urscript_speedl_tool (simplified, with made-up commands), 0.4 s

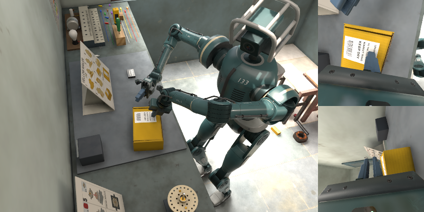R -97 1015 973, -46 -3 -89, -5 100 -1, 12. L -9 1041 879, -35 92 18, 94 35 7, 0. Base. Camera 1148, 1 74 67, 100 -2 0

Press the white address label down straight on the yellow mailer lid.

right: speedl(in_tool([-0.006, -0.084, -0.215, 0.01, -0.01, 0.00]), a=5)
right: rq_move(114)
left: speedl(in_tool([-0.012, -0.073, 0.046, 0.00, 0.00, 0.00]), a=5)
left: rq_move(255)
set_base([0.000, 0.000, 0.000])
